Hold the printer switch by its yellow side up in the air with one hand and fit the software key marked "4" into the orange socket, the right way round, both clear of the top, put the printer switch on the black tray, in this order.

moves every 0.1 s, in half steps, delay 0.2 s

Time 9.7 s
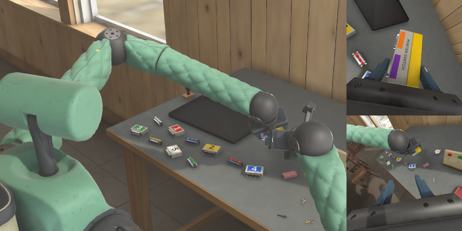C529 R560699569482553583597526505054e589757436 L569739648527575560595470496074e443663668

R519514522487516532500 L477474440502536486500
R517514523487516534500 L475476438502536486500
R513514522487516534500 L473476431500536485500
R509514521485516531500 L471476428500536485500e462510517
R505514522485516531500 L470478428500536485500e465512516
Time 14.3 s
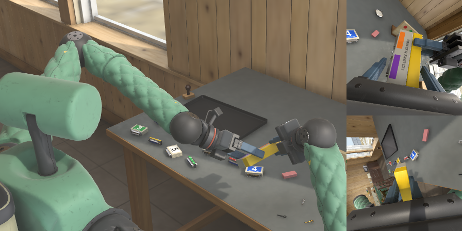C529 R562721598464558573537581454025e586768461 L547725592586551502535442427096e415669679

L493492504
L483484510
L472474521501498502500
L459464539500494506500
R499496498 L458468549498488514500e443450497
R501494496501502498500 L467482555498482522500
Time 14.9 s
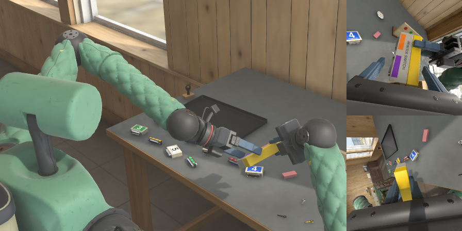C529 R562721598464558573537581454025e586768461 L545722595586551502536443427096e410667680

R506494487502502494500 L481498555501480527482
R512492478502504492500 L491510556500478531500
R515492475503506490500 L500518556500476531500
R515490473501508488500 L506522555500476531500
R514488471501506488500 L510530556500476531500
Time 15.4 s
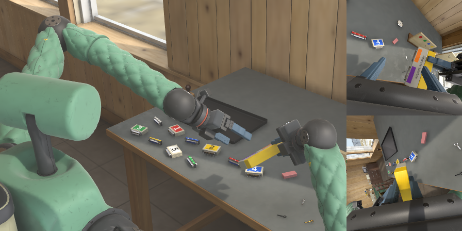C529 R564720596467559574539580454025e587767458 L538720609573567514558452434082e402653677

R514488471503506488500 L516536558500476531500e554484483
R515490473503506488500 L521540555500476531500
R516490471501508488500 L524546552500476531500
R516488471501508488500 L527556546500476531500
R515488473501506488500 L527560538501476529500
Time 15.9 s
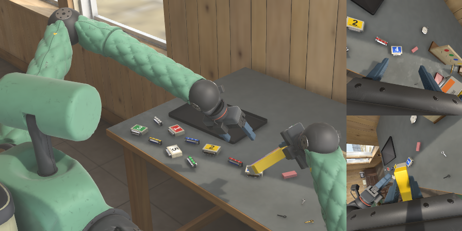C529 R568718588479560577545576453025e588764449 L541729624546585527582471450078e412647673

R513488473504506486500 L526568528501478527500e592524479
R513488473503506488500e494498476 L523574516500480525500e589530478
R511490476501506490500 L517568507499484518500e575536483
R506494485500504494500 L510548503499492510500
R502492492501502496500 L504528501501496504500
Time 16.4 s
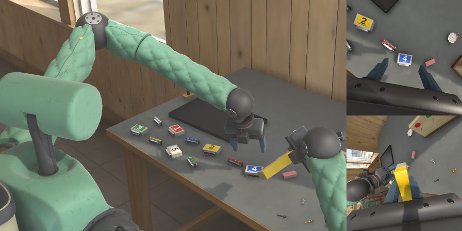C529 R573716581491561579551571451025e588760440 L549747634515593533595496469078e434651668

hold
hold
L498496499
L498498499
L499506502500502500495
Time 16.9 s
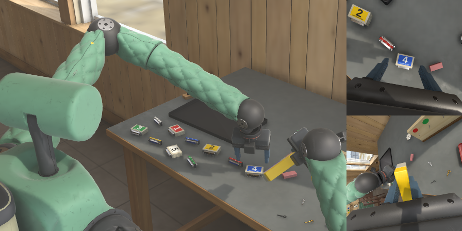C529 R575716579494561579552570451025e588760437 L551755634509594533596500473078e440655666

R498496499 L499520502
L501536504
L504548507499500498500
L504546509e520532501
L500534506e519524499
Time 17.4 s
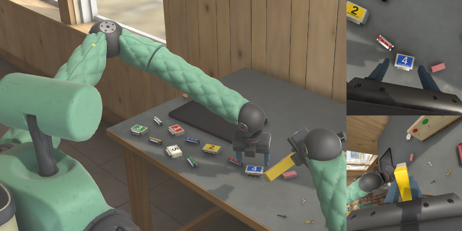C529 R575716578494561579552570451025e588760437 L552759634509594533596501473073e441658667

R496496499 L499514502e515520500
hold
hold
L496498499500500500460
L496498499500500500460
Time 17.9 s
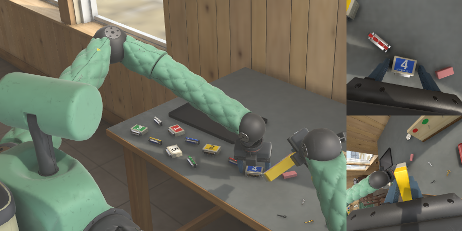C529 R575716579494561579552570451025e588759437 L553767636510594533596500473073e443662667

L498498499500500500460
hold
L498496499500500500460
L498496501500500500490
L498496501500500500490
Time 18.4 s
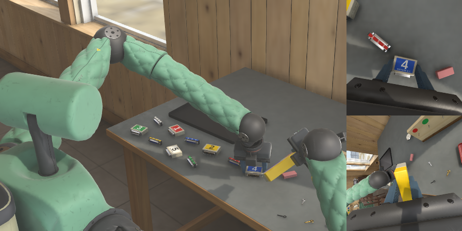C529 R575716579494561579552570451025e588760437 L553767636509594533596500473054e443662667

L496496499500500500490
hold
hold
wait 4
L498484499499500498500
L501468496497498497500
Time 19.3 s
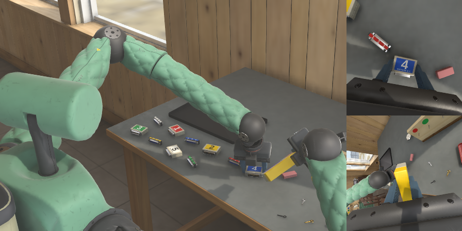C529 R575716579494561579552570451025e588760437 L553767636509594533596500473054e443662667

L505444489491494494500
L510428480484488490500e484490504
L514426471477484486500e484496506
L520434464473482485500e487508509
L526440457472480482500e491518510
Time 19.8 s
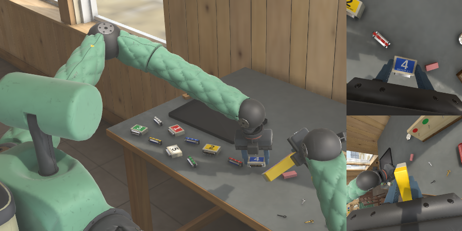C529 R575716579494561579552570451025e588760437 L555755633513596525597492479054e439659668

L529446452472480482500e498516506
L531452446472482482500e505518503
L530454442470482482500e507522504
L530460440470480482500e512526503
L530464440472480482500e514526502
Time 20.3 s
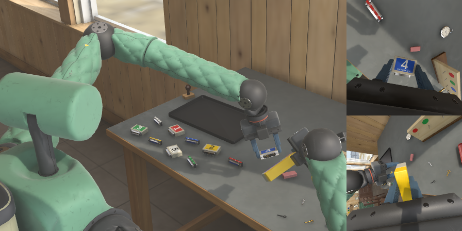C529 R575716579494561579552570451025e588760437 L563741620526596504596474501054e436659670

L530464435472480482500e518528501
L527468437472482482500e516524500
L522472442475484485500
L517476451480488489500
L509482465487492493500
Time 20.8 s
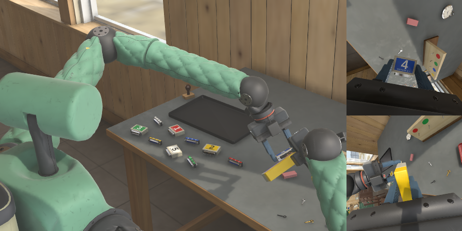C529 R575716579494561579552570451025e588760437 L571732603542589485589462527054e437663670

L504490478
L501494490499500498500
hold
L496496501
hold
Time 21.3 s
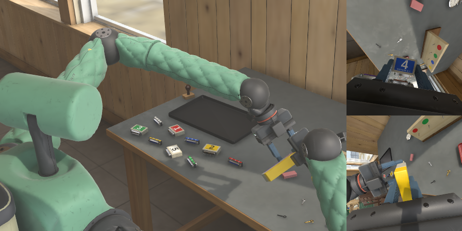C529 R575716578494561579552570451025e588760437 L574729596547586481585461534054e439664670

hold
L497494495
L498492491
L499490489
L499492489
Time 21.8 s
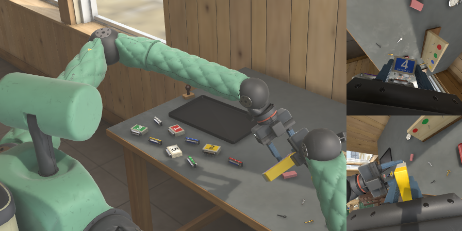C529 R575716579494561579552570451025e588760437 L574729596547586481585461534054e439664670

L498494493498498499500
hold
L496496501
hold
hold
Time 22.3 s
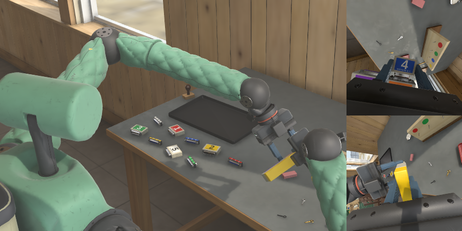C529 R575716579494561579552570451025e588760437 L574728594548586480585461535054e440664669

L497496497
L497494497502502499500
L497492495
L498492493
L498490491
R497498503 L496488491
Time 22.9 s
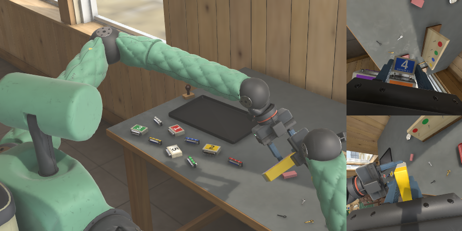C529 R575716578494561579552570451025e588760437 L574727593548586481585460534054e440663669

R497500505 L497488489
R497504510 L497488487498500499500
R497506512 L497488487494496500500e512502495
R496508514 L496488484493496502500
L498486485499506496500
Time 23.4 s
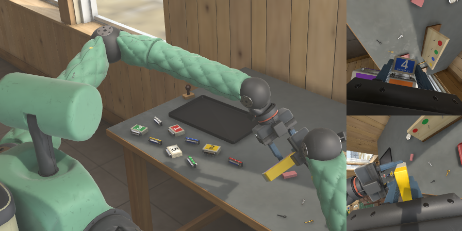C529 R575715578494561579552569450025e588759437 L574727592547586482585460534054e441662668

L500484485504514491500
R494506513 L497486487497504497500
L495488486491494504500
R497506512500500500500 L495488486496502499500
R497506512 L499486487502510492500
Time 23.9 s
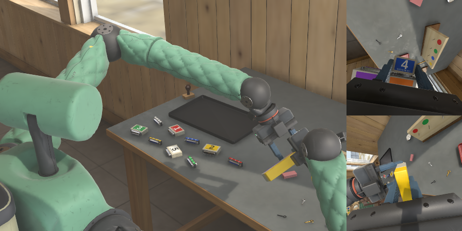C529 R575716579495561579552569450025e588760437 L574726592548586483585460534054e441661668

L497488487500508494500
R495506511 L495488486496502499500
R496504509 L497490489494500500500
R497502505 L498494493
R497500503 L496496499
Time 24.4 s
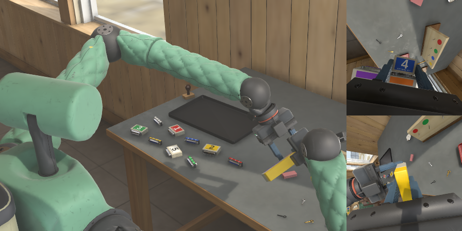C529 R575716579495561579552569450025e588760437 L574726592548586483585459534054e441661668

R496496499 L495498503
L495500505
L496502507
L497500503
L498496499
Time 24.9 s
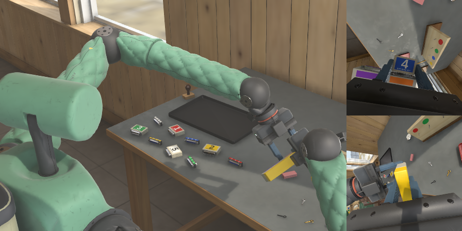C529 R575716579494560579552570451025e588760437 L574727592548585480585460534054e441663669

hold
hold
hold
L495498503502500501524
hold
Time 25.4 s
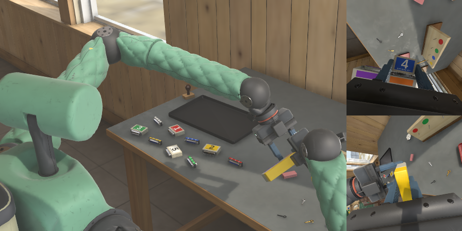C529 R575716579494561579552570451025e588760437 L574726592548585480585460534054e441663669

hold
L498496499
L496494499
L488490505e498500501
L478482511502502499500
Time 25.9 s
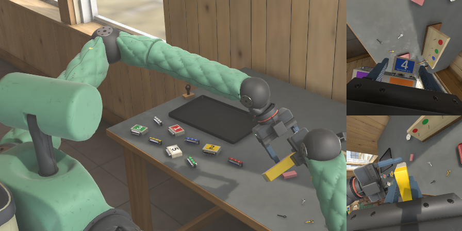C529 R575716578495561579552569450025e588759437 L574726592548586481585460534078e441663669

R495496503499498504500 L466474518510506494500
R494498507500498506500 L456472519515510490500
R493498511500496508500 L454474517522514487500
R493498511497496510500 L460482512526516486518e472478503
R495500511497496512500 L465486505529518485500e475478502
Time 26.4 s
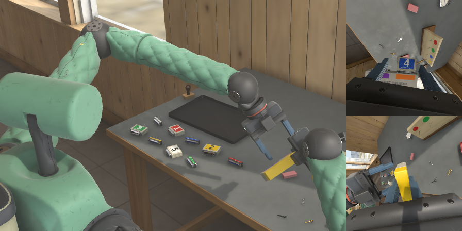C529 R574716579492561579551571451025e588760438 L566721596551585485585453526078e433659671

R495500511499496512500 L467486501529520485500e477484502
R493500511499494510500 L466488497529522485500e479488503
R493498511497494510500 L466486495529522485500
R493498511497496510500 L467488491529520485500
R493498511499496510500 L470490488527520484500
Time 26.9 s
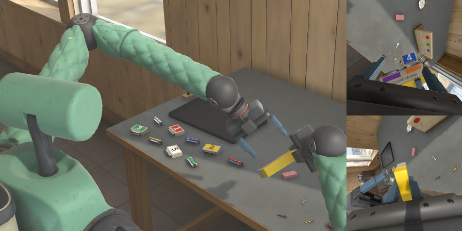C529 R573717582482561577546575452025e588762442 L558718597561579497579439495096e424652671

R493500511499496512500 L473490485527522484500
R493500511497494512500 L475490485526524486500
R493500511497494510500 L477490484526524486500
R493500513499496510500 L480490480526524486500
R493500513499496512500 L487492480527524484500e501498498
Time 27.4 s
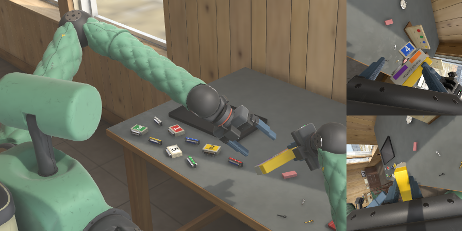C529 R572718585472561574540578452025e588763447 L551716593572570502566434463096e419649672

R493498511497496512500 L491494479527524484500
R493498511497496510500 L495496478524524486500
R494500509499496510500 L498498477522524487500
R494500507500496508500 L501500480517518492500
R495498505 L502500484510512494500
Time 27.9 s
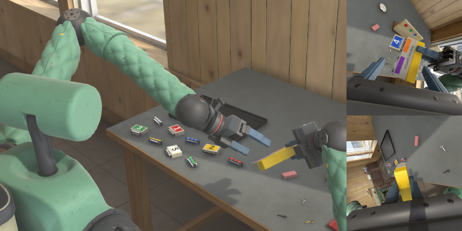C529 R571719588463559572534580451025e587765451 L549715588581559501546439435096e418648672

R496496501499498502500
L496498499501502498500
hold
R498496501
hold
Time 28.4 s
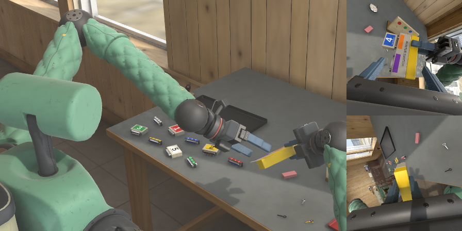C529 R571719589460558571533581452025e587766453 L550716585583556498538442428096e419649672

R498496499
L505504497500500500496
L520518493
L529528491502498501500
L527528491
L518518494
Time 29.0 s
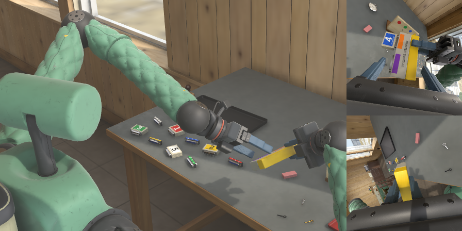C529 R571719589460558571533581452025e587766453 L552717584583556498538442428092e422650671

hold
hold
hold
L499498498500500500460
L499498498500500500460
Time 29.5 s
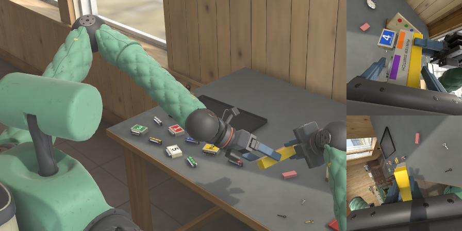C529 R571719589460558571533581452025e587766453 L556722583583556499539443428092e428653671

L498498499500500500460
L496496501498500499490
L496496501498500499490
L496496501500500500490
hold
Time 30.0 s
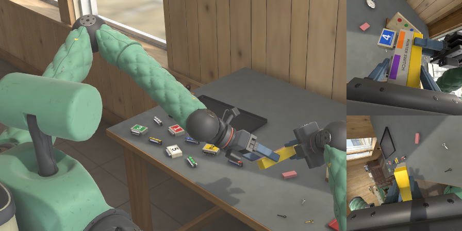C529 R571719589460558571532581451025e587766453 L557722583582557499539442428074e428653671

hold
hold
hold
R498496499500500500527
hold
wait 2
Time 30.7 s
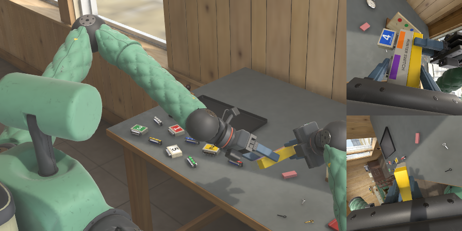C529 R571719589460558571532581452025e587766453 L556722583582557499539443428074e428653671

hold
hold
R499494498 L494498509
R501490490 L489502524
R508480479 L481506549504498501500
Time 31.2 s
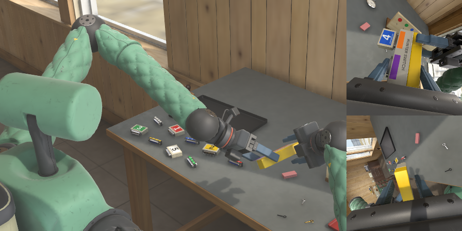C529 R571719589460558571532581452052e587766453 L556722583582557499539442428074e428653671

R515470467 L473508578507496504500e449492511
R519462460500500500538 L468508597510494509500e437482512
R520460456 L467508609513492512500e435480510
R516468465 L469508610514492510500e441482505
R512478476 L473508611512492509500
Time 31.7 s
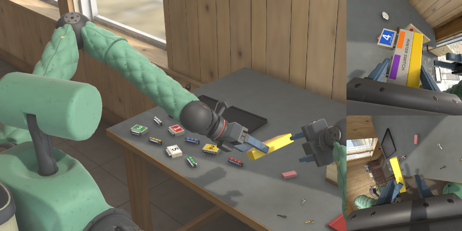C529 R575712581460558571532581452052e588762448 L550725602579561505544449426074e416651674

R505488489 L473508611512494509500
R499492496 L473506611512494509500
L471506610512494509500
L473508611512494509500e463492500
L473508611510492509500e464516509
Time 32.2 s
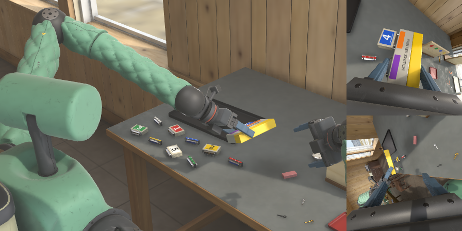C529 R578709577460558571532581452090e589760444 L543728632573567516553461424074e398647675

L473510609510492509500e464536517
L473512611513494507500e467538516
L473512611513494507500e468548518
L475512609510494509500e475544516
L475516611510494509500e480532511
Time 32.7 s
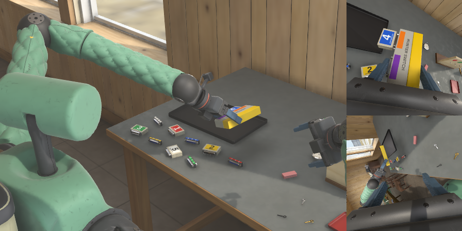C529 R578709577460558571532581452090e589760444 L537732662565571527560474424074e386651677

L476518607513494507500e486544513
L474522607512494509500e488544513
L474528605512494509500e502528509
L476530605514492510500e511522507
L476538597514492510500e511548513
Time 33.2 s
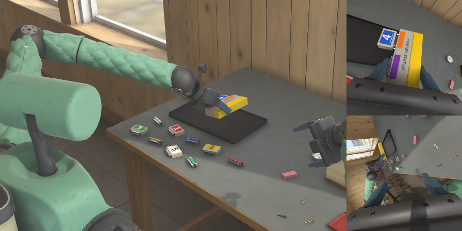C529 R578709577460558571532581452090e589760444 L530738692557573537566487426074e377662681

L478548591512494509500e513554514
L481558580509496506500
L486560560505496503500
L490550537504498501500
L495534517
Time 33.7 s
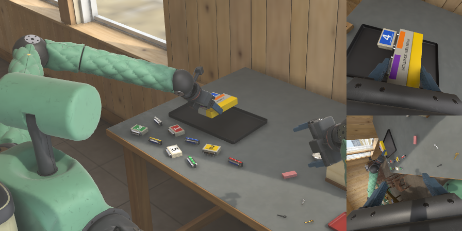C529 R577709577460558571532581451090e589760444 L525752717549574547570499429074e377671683

L497518505
hold
hold
hold
hold
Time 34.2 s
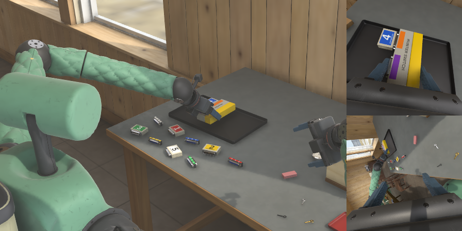C529 R577709577460558571532581452090e589759444 L524759721548573548570500429074e378675684

hold
R501498498 L501494496
hold
hold
R499498498
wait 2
L501504496
L503512495
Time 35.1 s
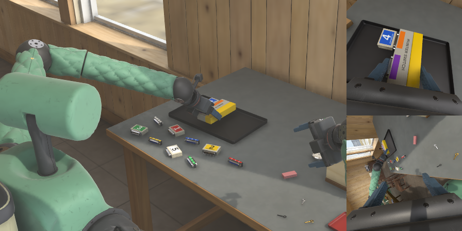C529 R578709577460558571532581452090e589760444 L524759720548573548570500429074e378675684

L505522495
L505526495502500499500
L503520495
L501508496501500498500
hold
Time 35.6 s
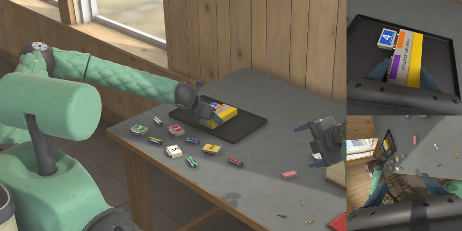C529 R578709577460558571532581452090e589760444 L526765719548573548570500429074e380678684

hold
L499498498
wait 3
L498498499501500498522
hold
hold
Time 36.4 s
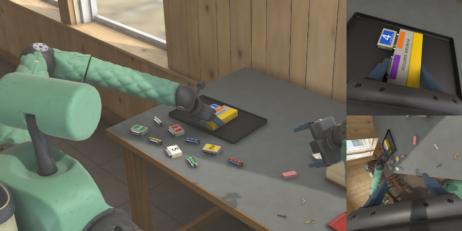C529 R578709577460558571532581452090e589760444 L526765719549573548570500429074e381679685

hold
L497490497
L495482495e513490499
L492464492
L487444486
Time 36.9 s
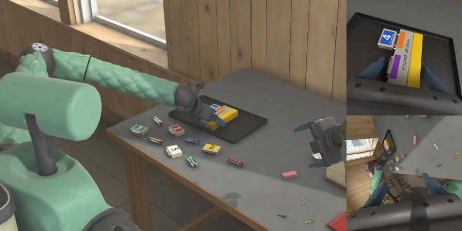C529 R578709577460558571532581452090e589760444 L525765719549573548570500429096e380679685

L480426480
L474414474
L470412471
L468412471e474466489
L476426475
